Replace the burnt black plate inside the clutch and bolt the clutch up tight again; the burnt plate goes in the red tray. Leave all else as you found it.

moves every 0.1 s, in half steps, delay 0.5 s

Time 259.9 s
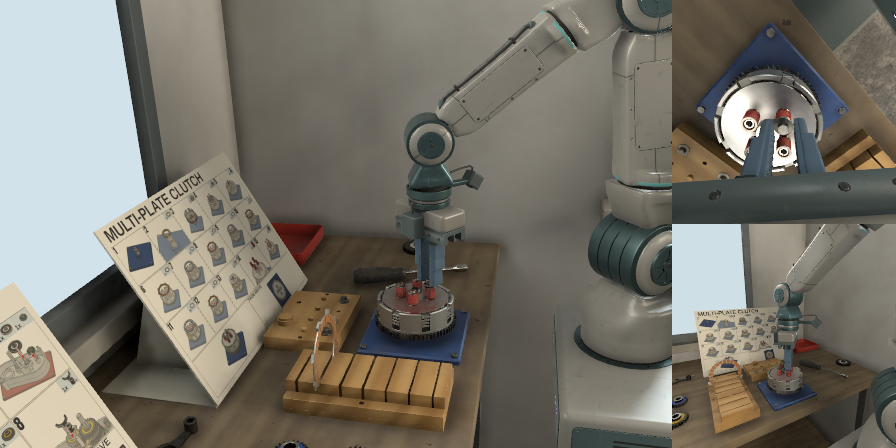C521 R527621493499600500557500418013e601516491

R500498500500386500500
R500498500500384500500
R500498500500382500500
R500498500500382500500
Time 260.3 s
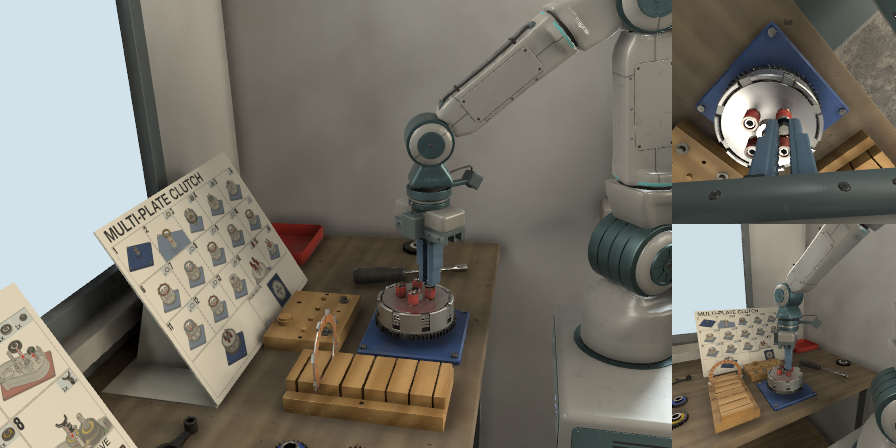C521 R527621493499600500561500421009e601516491

R500498500500382500500
R500498500500384500500e500500508
R500498500500384498500
R500498500500378498500
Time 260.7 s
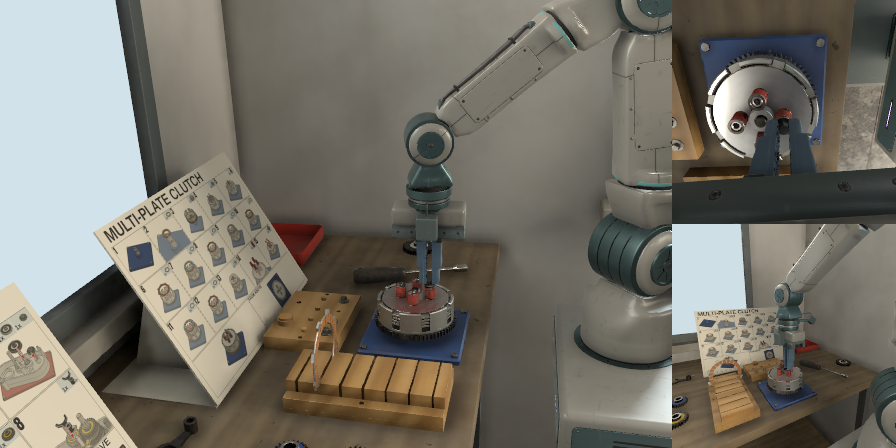C521 R527621493500600500599500489009e601516491

R500500500500380500500
R502500500498384500500
R500498500500384498500
R500498500500384498500
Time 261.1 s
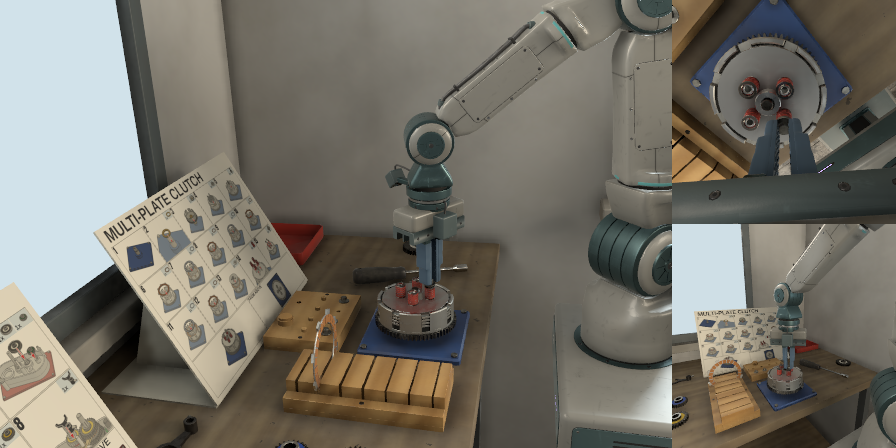C521 R527621493500600500574500568009e601516491

R500498500500382500500
R500500500500382500500
R500498500500382498500
R500498500500384498500
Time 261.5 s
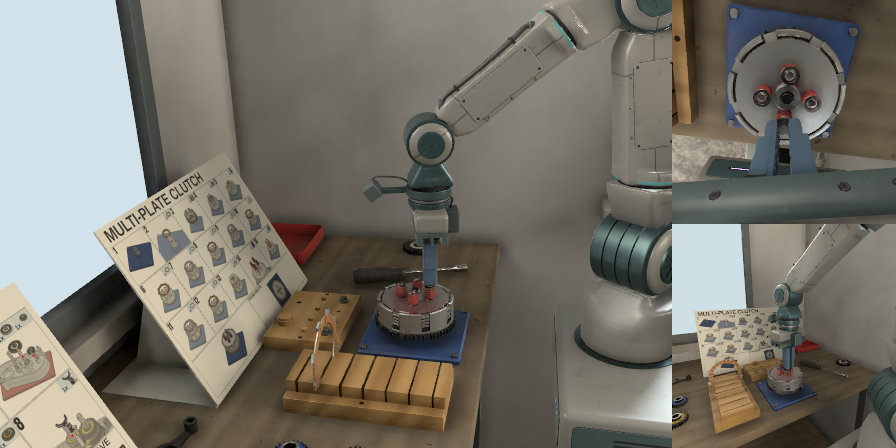C521 R527621493500600500493500600009e601516492

R500500500500384500500
R502500500500382500500
R500498500500382498500e502502510
R500498500500384498500
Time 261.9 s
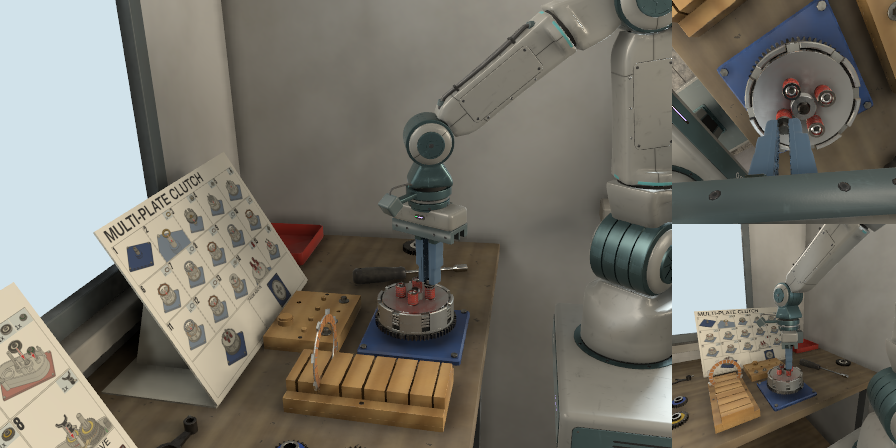C521 R527621493500600500419500559009e601516492

R500498498498384498500
R502498500498402500500
R502498500500446500500
R502498500500482500500
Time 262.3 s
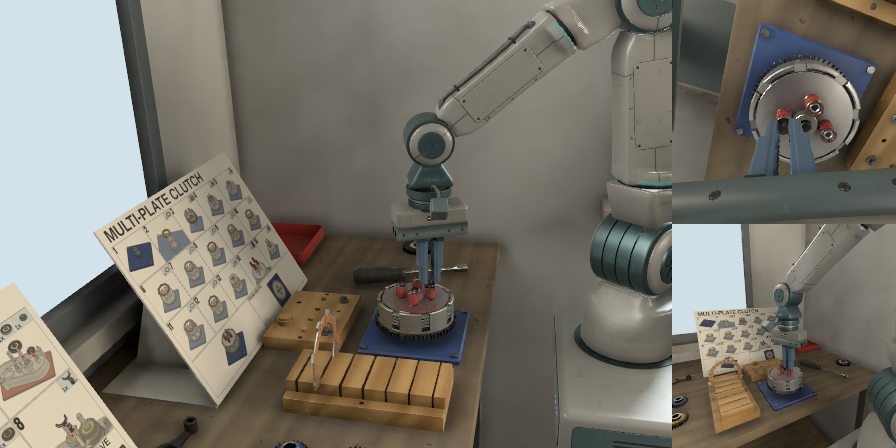C521 R527621493500600501403500476009e601516492

hold
hold
R500498500500502500510
R500498500500502500509
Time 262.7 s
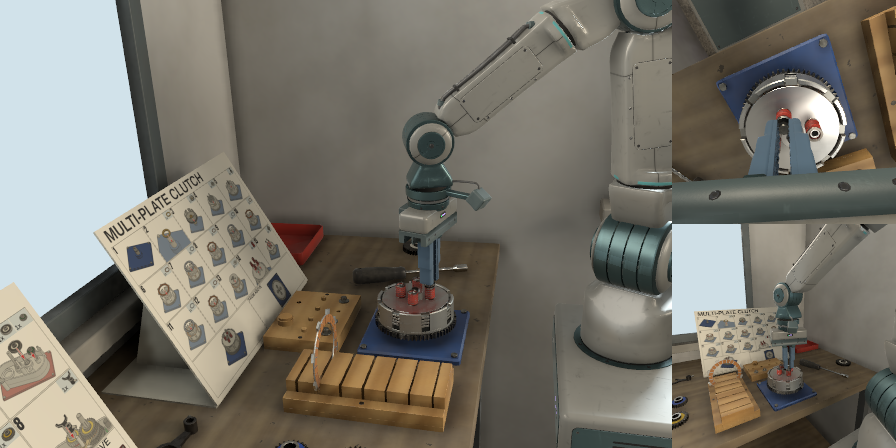C521 R527621493499600500455500411009e601516494

hold
R500500500
R500500500500514500500
R502500500500550500500
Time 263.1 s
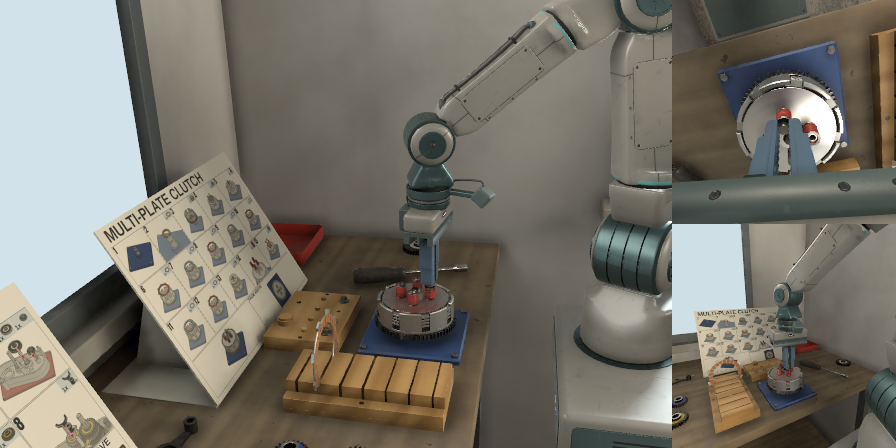C521 R527621493499600500458500409009e601516494

R500500500500580500500
R500500500500592500500
R500500500500594500500
R500500500500594500500
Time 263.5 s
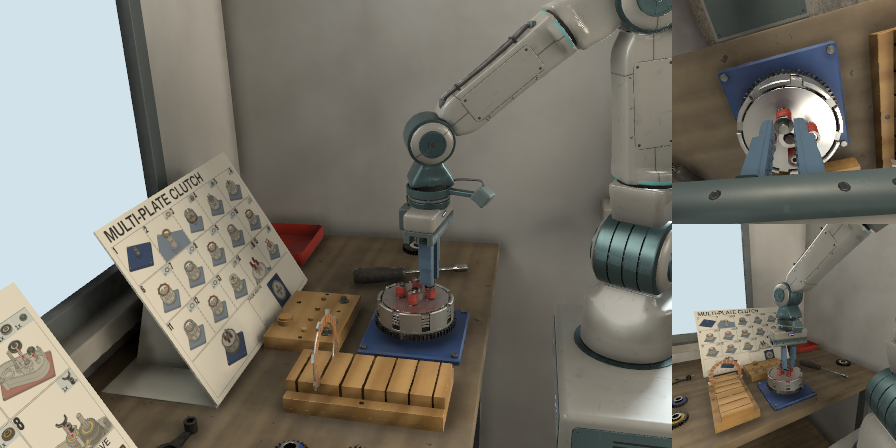C521 R527621493499600500458500409018e601516494

R500500500500578500500
R500500500500542500500
R500500500500514500482
hold
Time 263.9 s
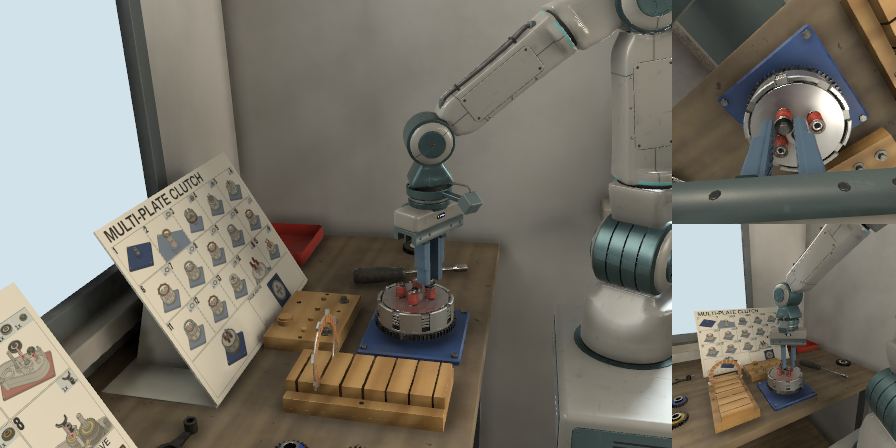C521 R527621493500600500419500441018e601516493

hold
hold
R500500500500482500500
R500500500500444500500
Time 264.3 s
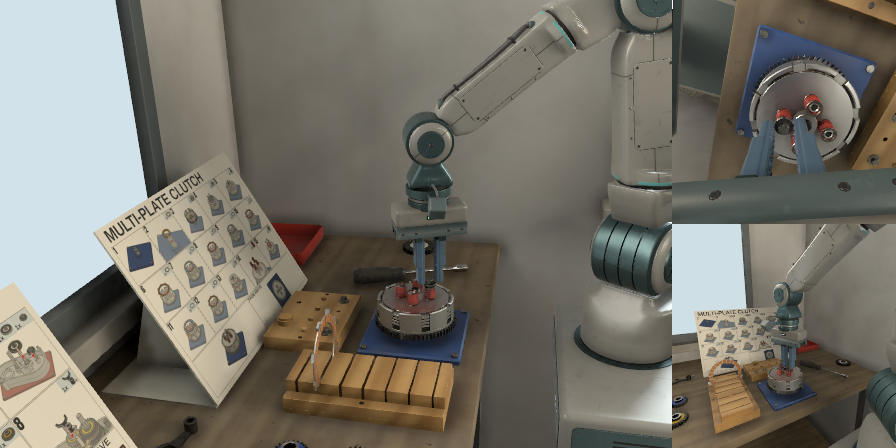C521 R527621493500600500400500490018e601516492

R500500500500412500500
R500500500500400500500
R500500500500398500500
R500500500500398500500
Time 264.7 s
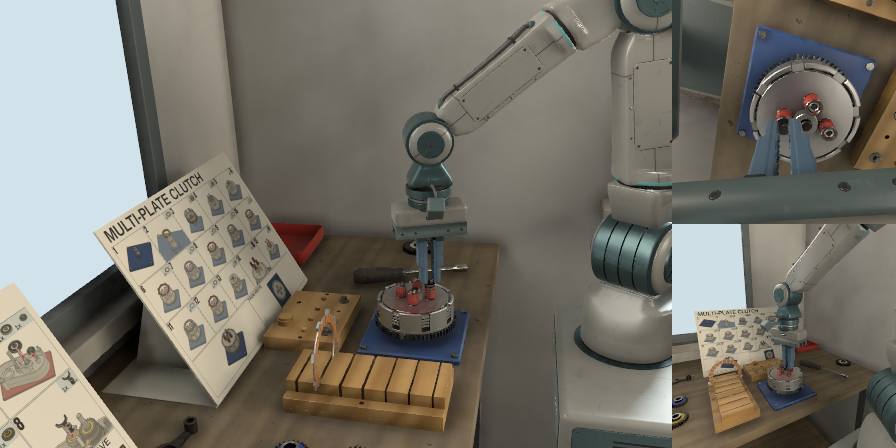C521 R527621493500600500400500492009e601516492

R500500500500414498500
R500500500500452498500
hold
hold
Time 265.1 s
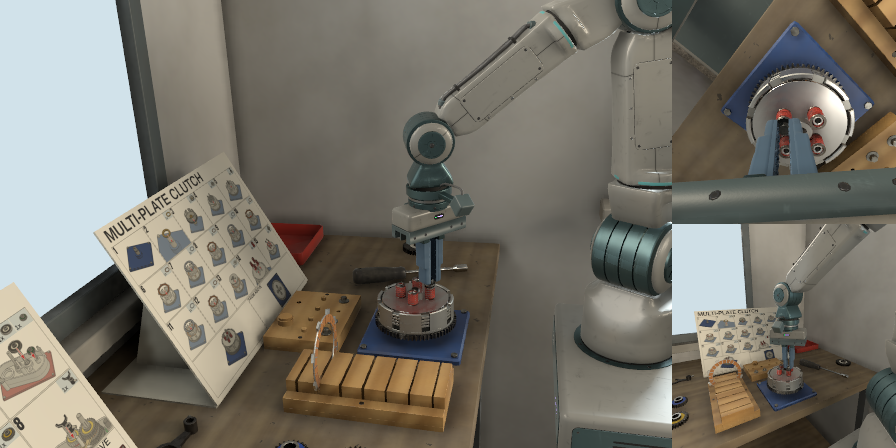C521 R527621493500600500420500440009e601516493

hold
hold
hold
R500502500
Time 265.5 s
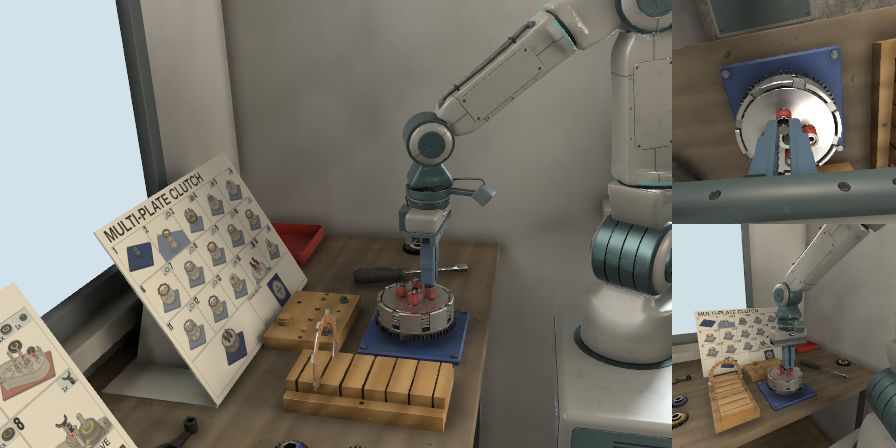C521 R527621493500600501467501406009e601516493

hold
hold
R500500500
R500496500
R500494500
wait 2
R500480502500516502500
R498464502500536502500e520500524
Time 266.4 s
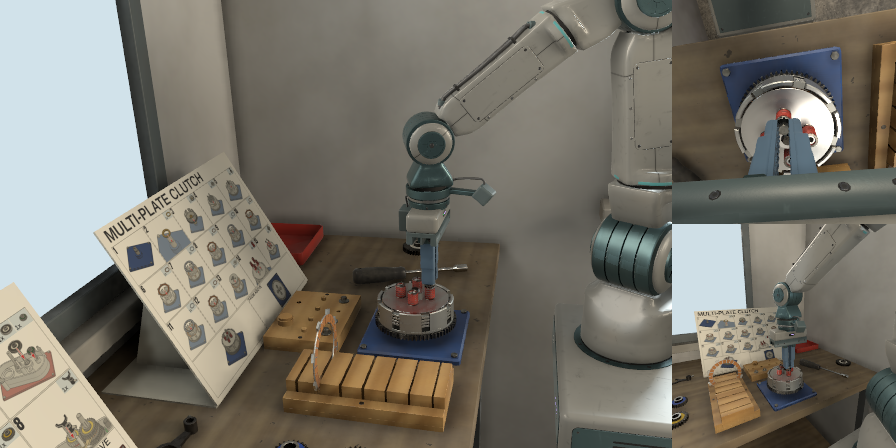C521 R527621493500600501467501406009e601516493

R488460506500566500500e506500512
R474468508500590500500
R460486514500600500500
R450504520500602500500
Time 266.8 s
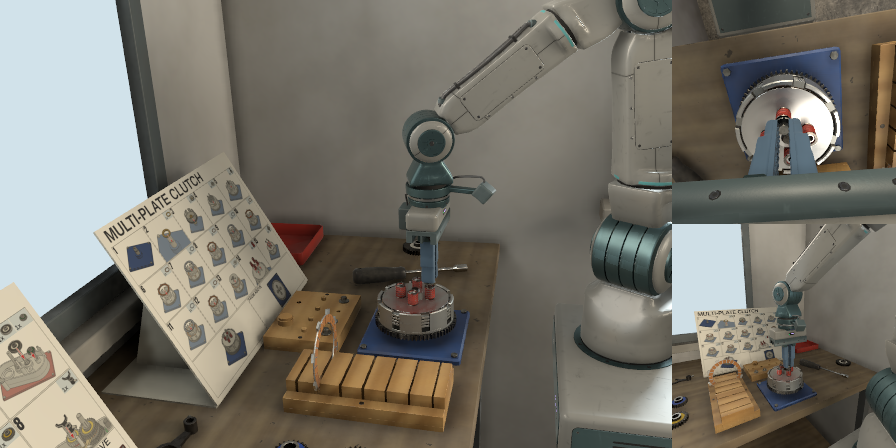C521 R527620493500600501466501406009e601516493

R440516524500604500500
R436522526502604500500
R436524526502604502500
R434526526502604502500e414528442
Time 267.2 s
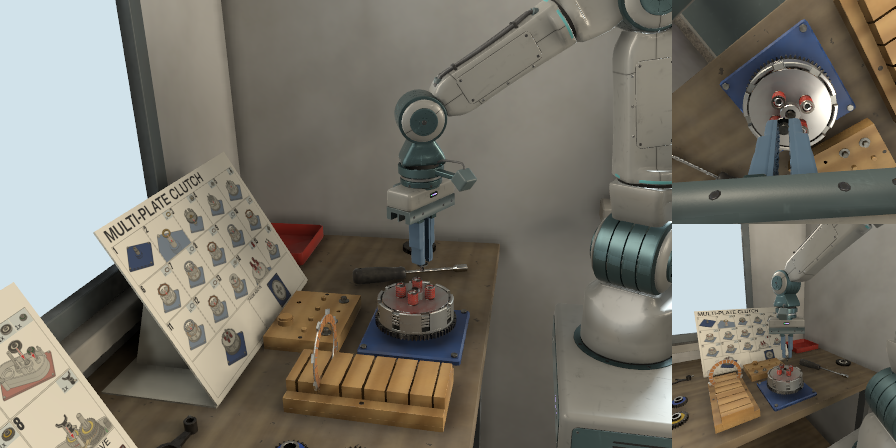C521 R523612494500600500422500437009e603516495

R434524526500604502500e412536442
R436524524500604502500
R442528524500602500500
R450534522502602500500
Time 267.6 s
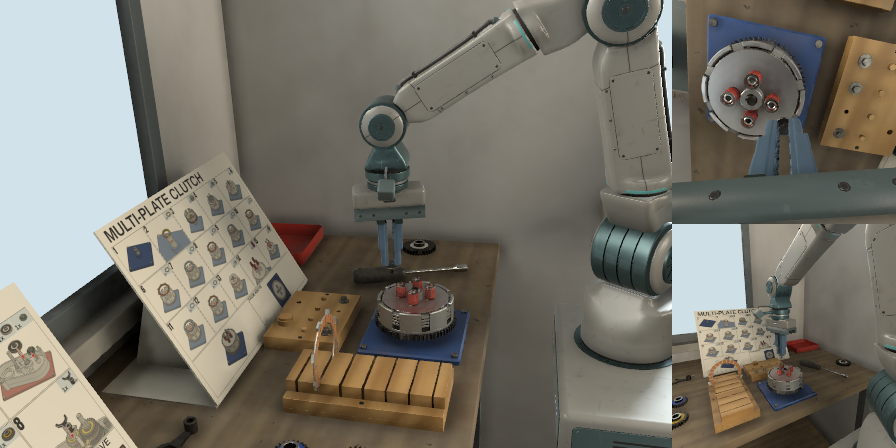C521 R510616499501600500400501510009e588518483

R464544514502602502500e434548460
R478552508500594502500e448544460
R490548502500558502500
R498536502
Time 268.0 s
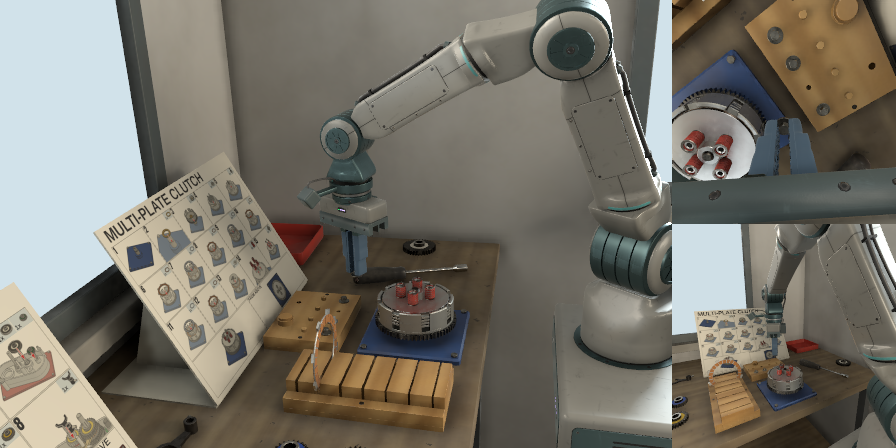C521 R496621504501600500436501577009e569525471

R502518500500502500500
hold
hold
hold
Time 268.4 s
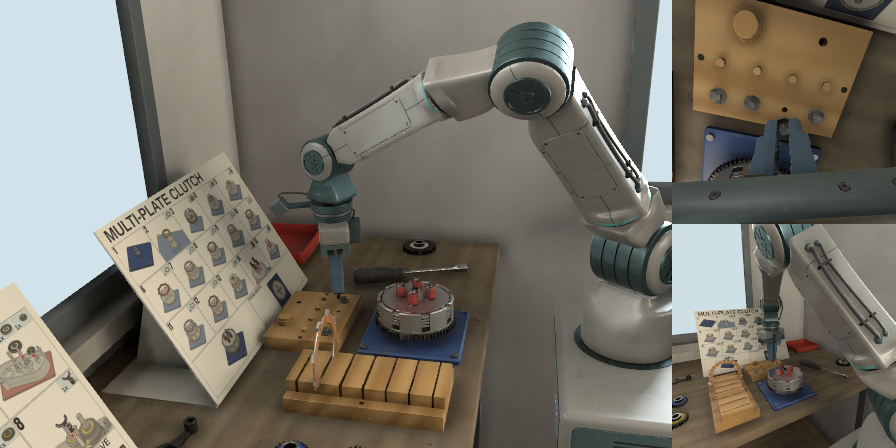C521 R489631507501600500501500600009e555535463

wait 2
R500500500
R498502500
R498506500
R500508500
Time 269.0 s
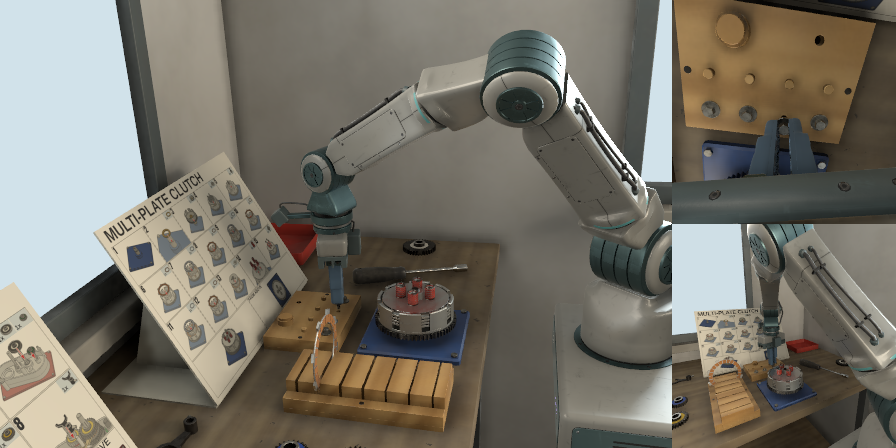C521 R489635507500600500505500600009e552537462

R502510502
R500510502
R500510500
R500510500
R500510500
R500508500
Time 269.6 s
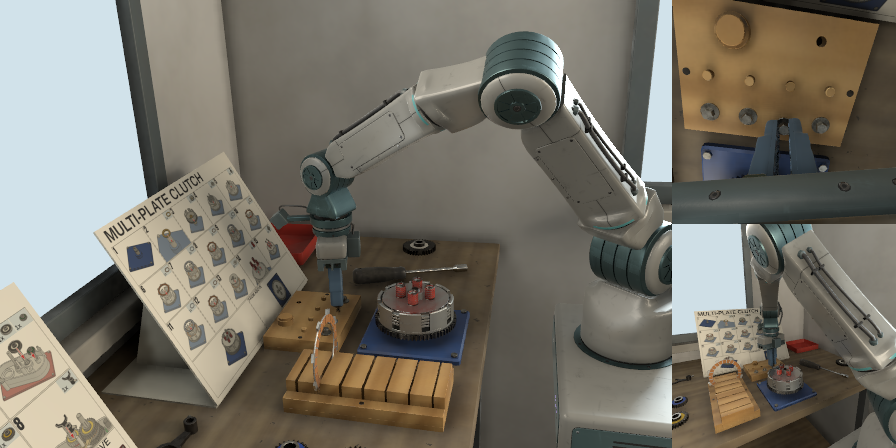C521 R488636507501600500505500600009e552538462

R500504500
hold
hold
R500502500500500500510
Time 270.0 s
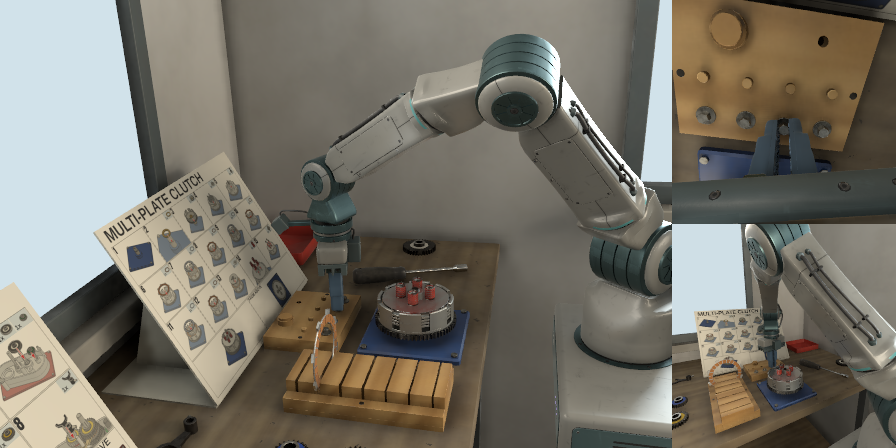C521 R488638507500600500505500600009e551539462

R500502500500500500509
hold
hold
hold
hold
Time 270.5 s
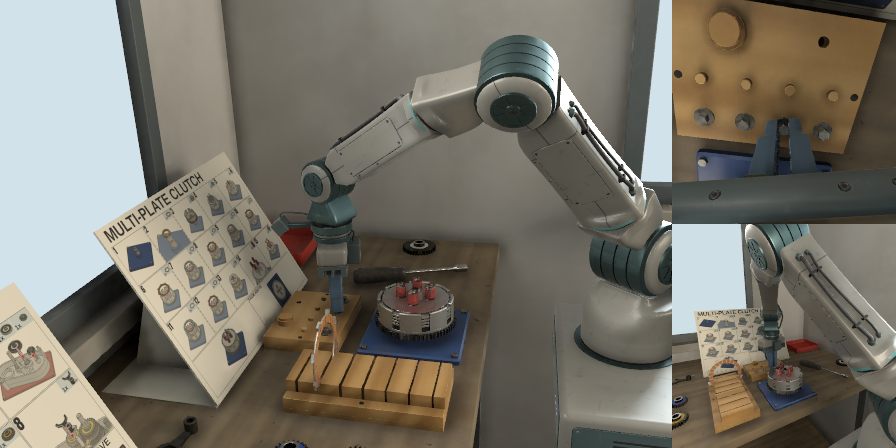C521 R488639507500600499505501600009e550539462

R504478498500510500500
R510456496500524500507
R536442486502544500500e550474474
R564440472502564500500e574466462
R584438462500574502500e596460460
R592442460500576502500e604464460
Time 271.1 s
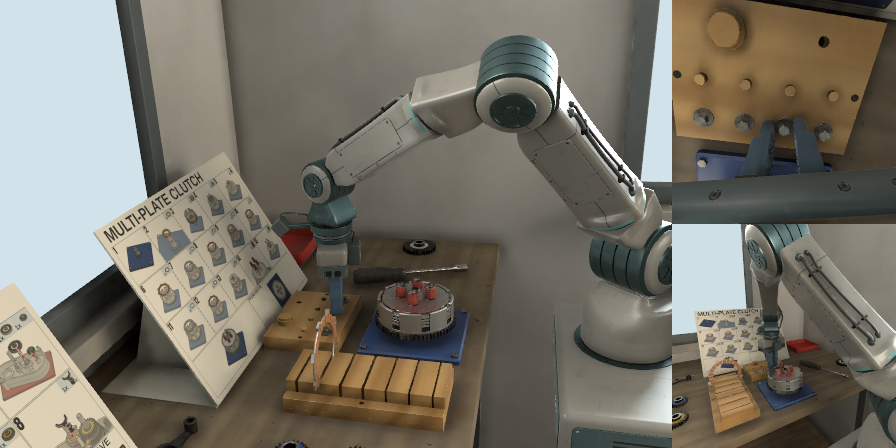C521 R488639507500600499505501600018e550539462

R580456466500570500500e588480462
R562474472500558498500e560496462
R536500484500544498500
R518516494500532500500
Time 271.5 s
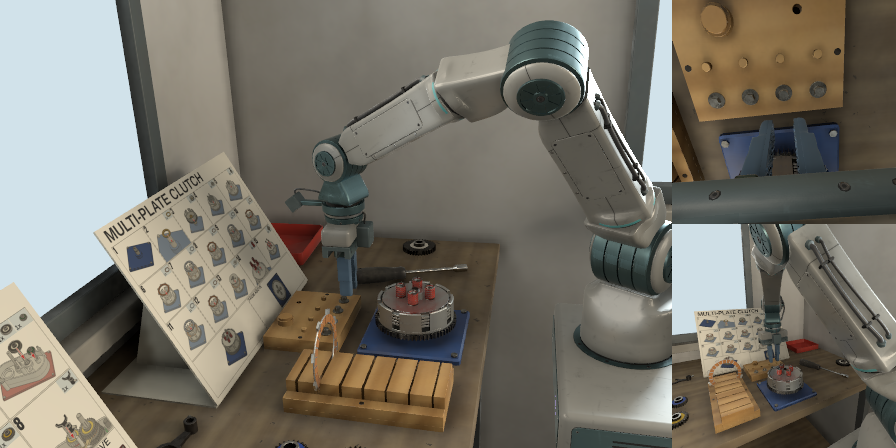C521 R496628504500600500535500594018e561534457

R506516500500518500500
hold
hold
hold
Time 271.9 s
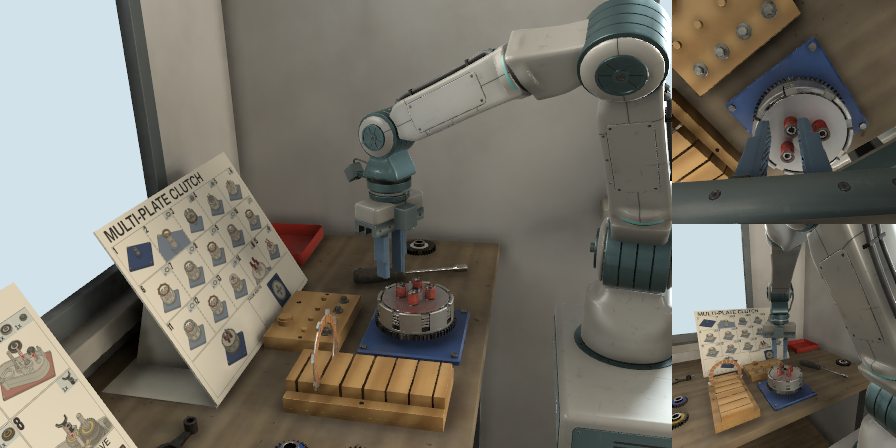C521 R513619497500600500576501564025e580529449

Re504492514
Re516474542
R500500500e524464564
Re524466570
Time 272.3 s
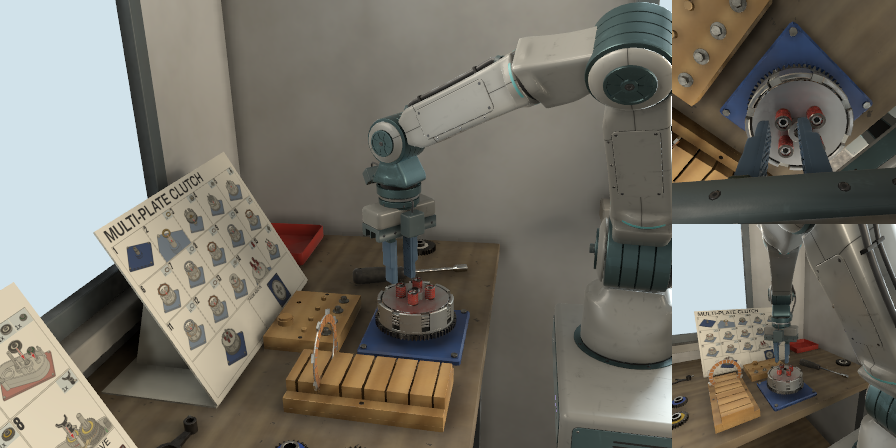C521 R515621496500600500585500552025e580530446

Re522470570
R500500500e520474568
Re516480566
Re512484560
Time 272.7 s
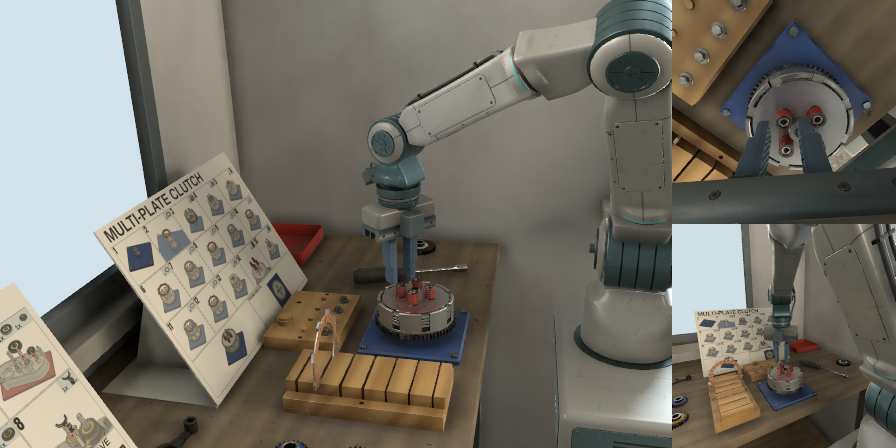C521 R515621496500600500585500552025e581528450

Re508490544
hold
hold
R500502500
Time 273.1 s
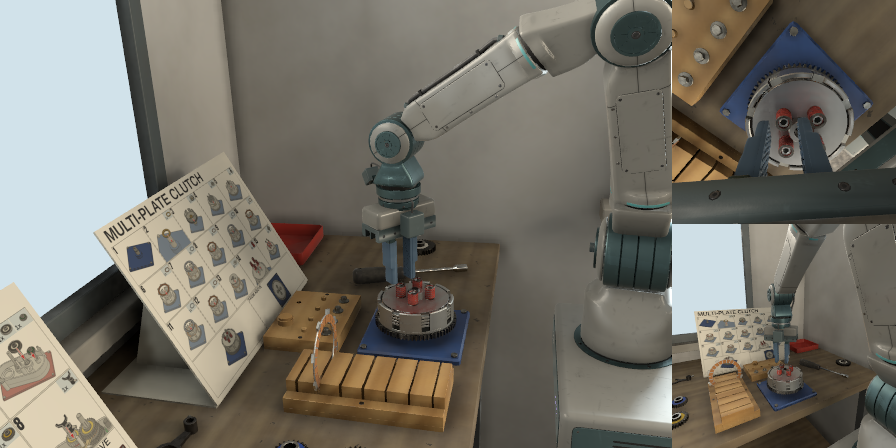C521 R515621496500600500585500552025e586521465

R500510500
R500518500
R500518500
R500514500
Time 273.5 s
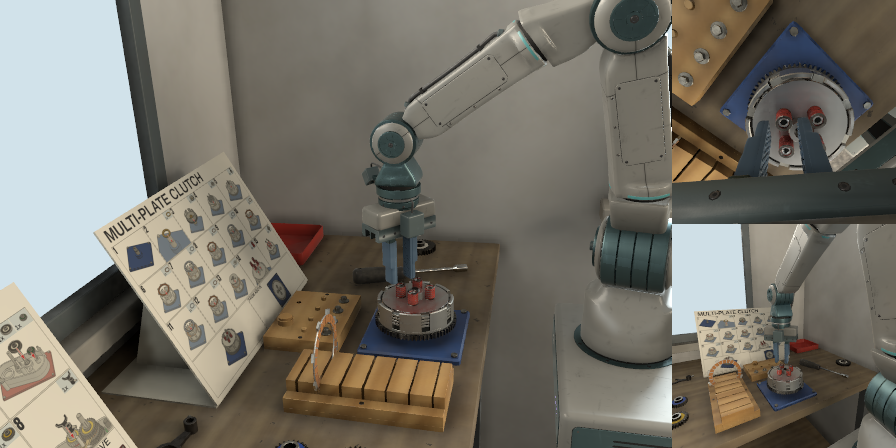C521 R515621496500600500585500552025e588519474

R500508500
R500504500
hold
hold
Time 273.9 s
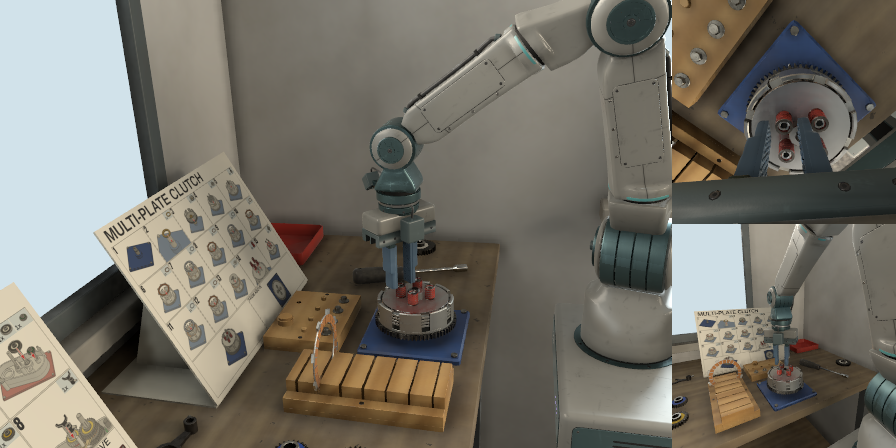C521 R515624496500600500585500552025e586519472

R500500500500500500487
hold
hold
hold
R500500500500500500494
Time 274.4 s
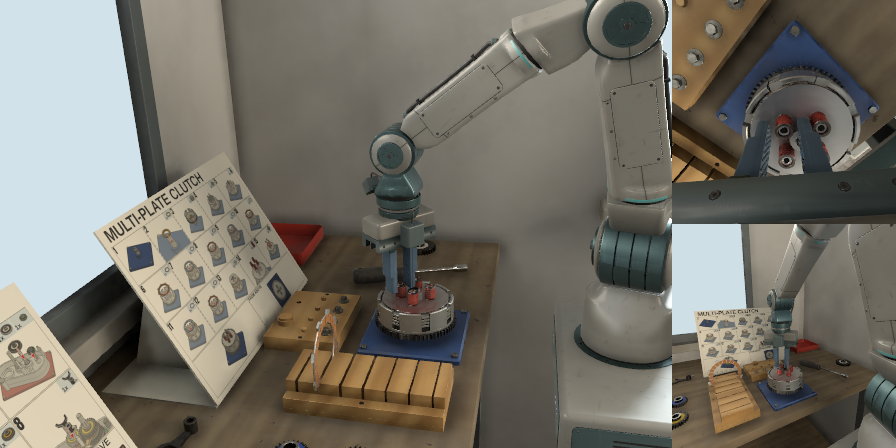C521 R515625496500600500585500552025e585520471

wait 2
R500478500
R498456500
R486452502
R466466504
R432494508
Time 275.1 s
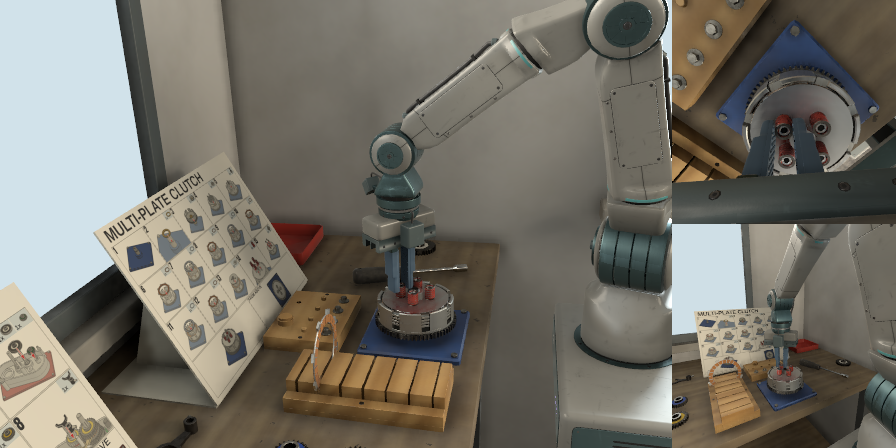C521 R515625496500600500585500552016e585520471

R404524514
R384542518
R382546518e372572470
R398542514
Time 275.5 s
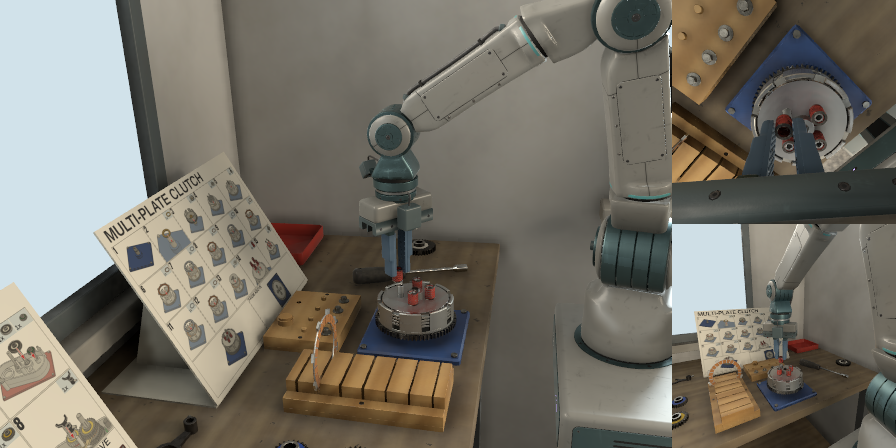C521 R513617496500600500585501552016e588518474

R418540510
R452536508
R480532504
R496518500
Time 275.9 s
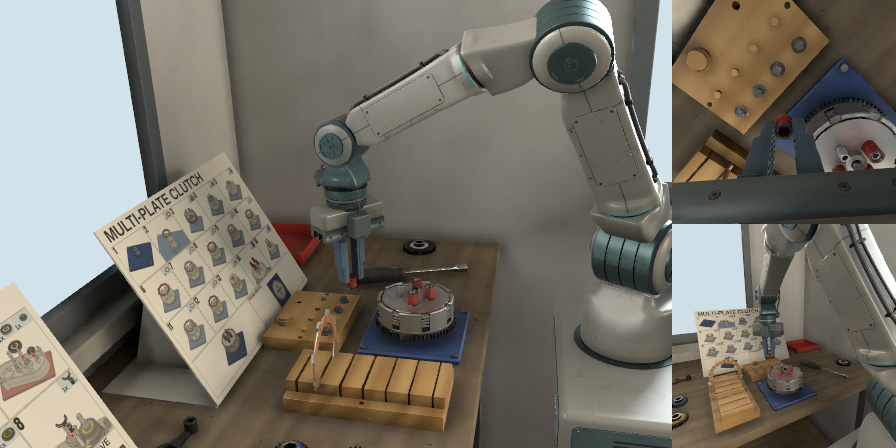C521 R492622499501600500585500552016e568527464

R500506498500500500500
hold
hold
hold
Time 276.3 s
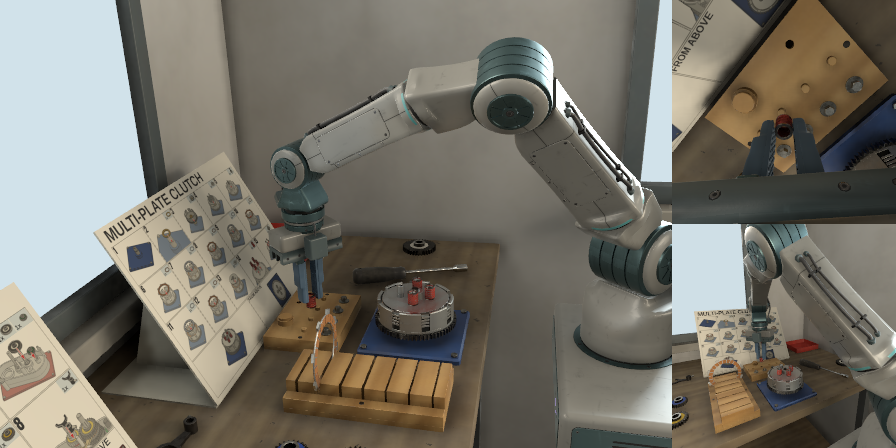C521 R477631500500600500585500552016e549539462

hold
R500502500
R500506500
R500508500
R500508500
R500508502
R500510502
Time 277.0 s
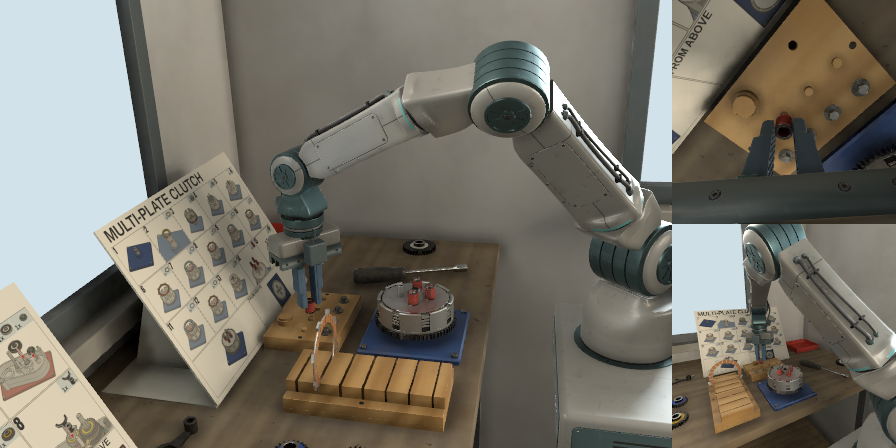C521 R477632500500600500585500552016e548540462

R502510500
R502510500
R500508500
hold
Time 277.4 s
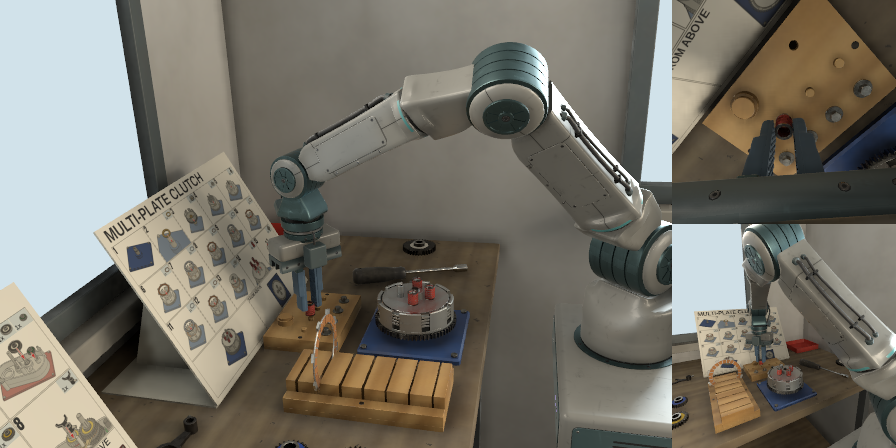C521 R477634500500600500585500552016e548541462

R500502500
hold
R500500500
hold
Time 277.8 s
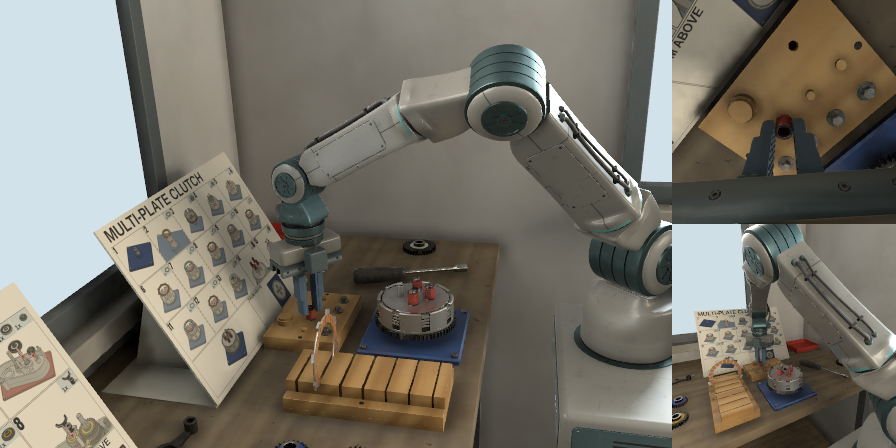C521 R477636500500600500585500552016e547542462

hold
hold
hold
hold
R500500500500500500510
R500500500500500500509
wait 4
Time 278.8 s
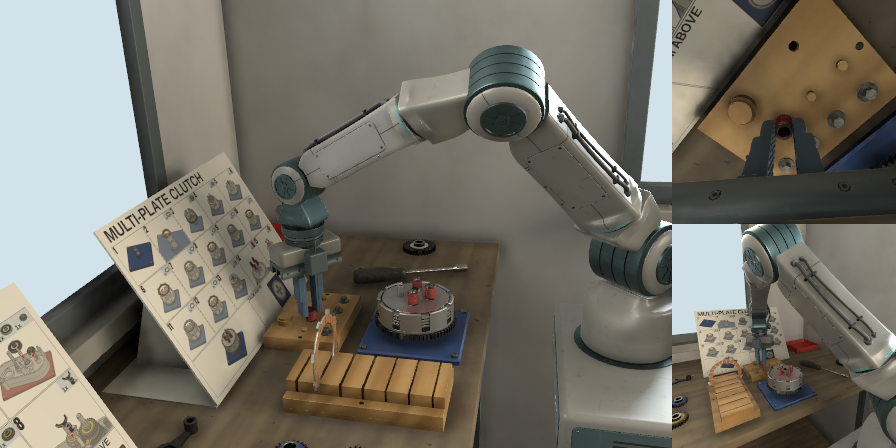C521 R477636500500600500585500552016e547542462

R502480500
R508458498
R534452490
R562460482500502500500
R590462472
R610464468
R616464466e624438522
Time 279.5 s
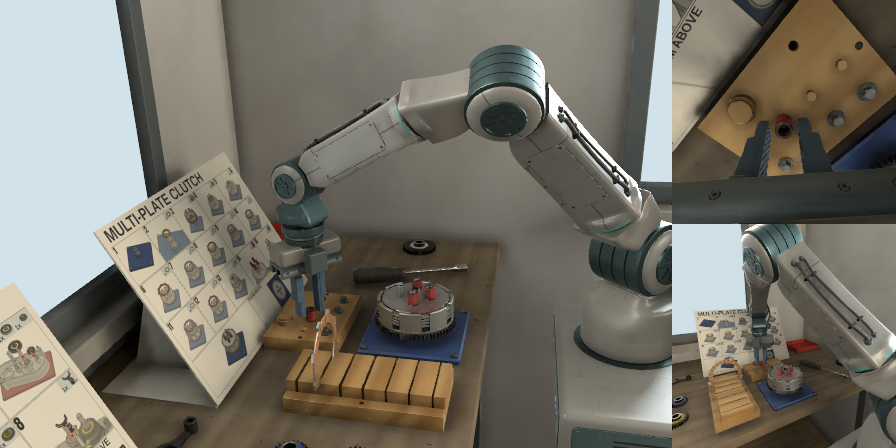C521 R477635500500600500585500552025e547541462

R612466466
R596476470500502498500
R576486480
R546504488
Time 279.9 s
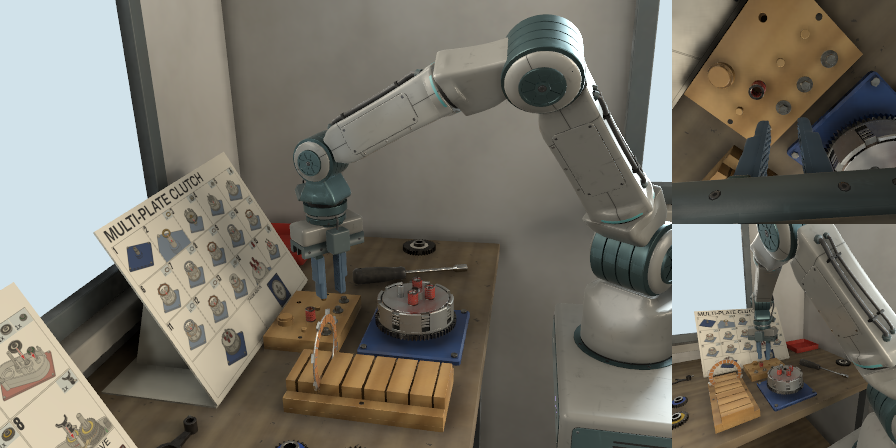C521 R489626497500600500586500552025e562531462

R522518494
R508514496
hold
R500500502
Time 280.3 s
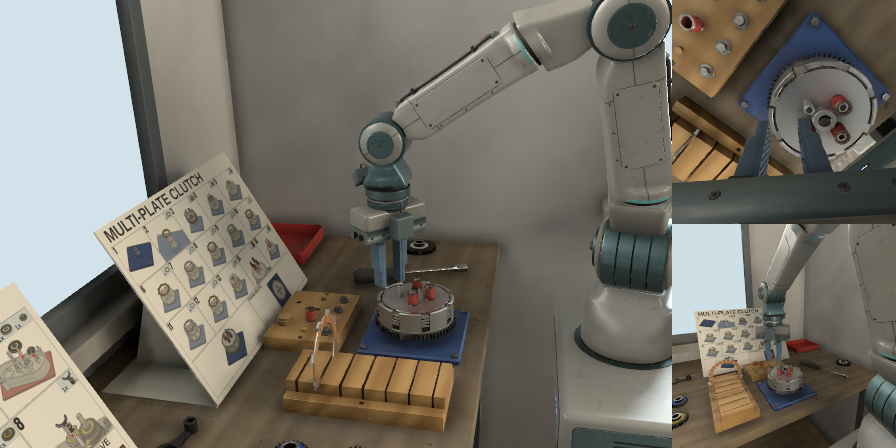C521 R513619490499600500586501551025e588519472

hold
hold
R502508500
R502518500
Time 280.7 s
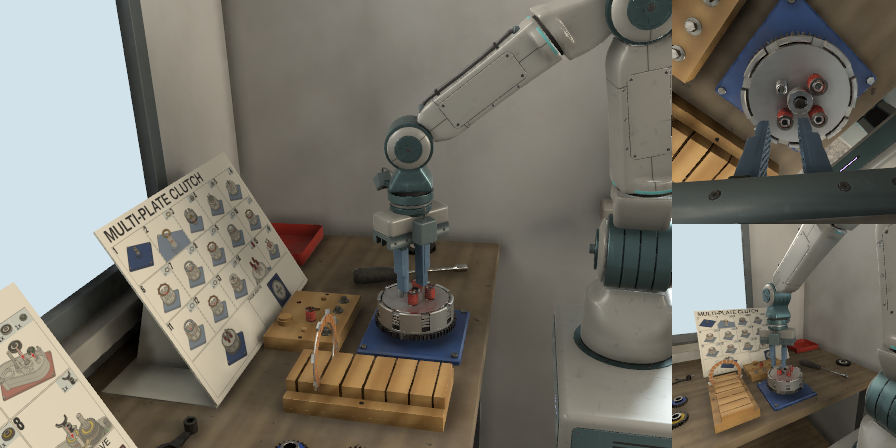C521 R519621488500600500586500551025e594517480

R500520500
R500514500
R500508500
hold
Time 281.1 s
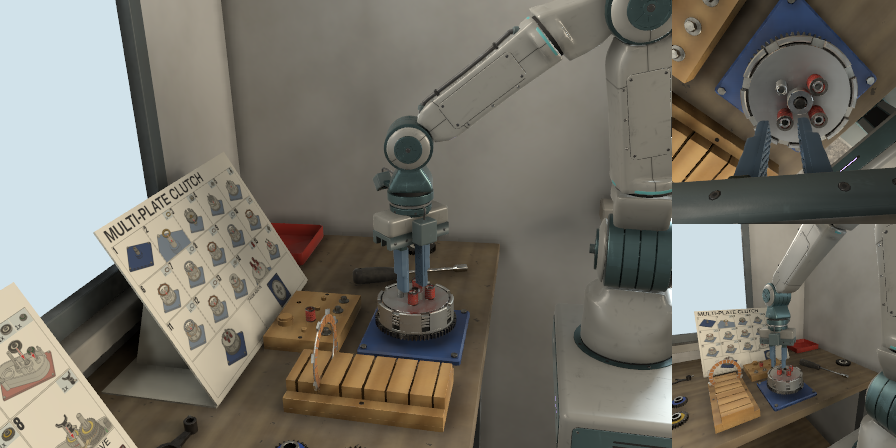C521 R519621488500600500586500551025e594517479

hold
R500500500500500500487
hold
R500500500500500500494
